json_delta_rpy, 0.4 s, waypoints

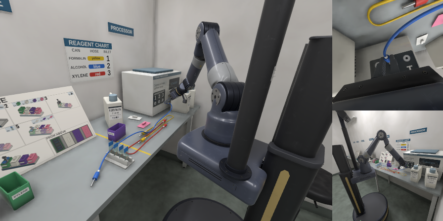R 597 -200 114, 68 21 -70, -30 95 -1, 15. Base. Camera -163 557 447, 66 -66 -35, -69 -72 5

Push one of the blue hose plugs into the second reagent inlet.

{"arm": {"position": {"x": 3.9, "y": 5.0, "z": 1.4}, "rotation": {"roll": -0.2, "pitch": 0.7, "yaw": -1.0}, "grip": 0.00}}
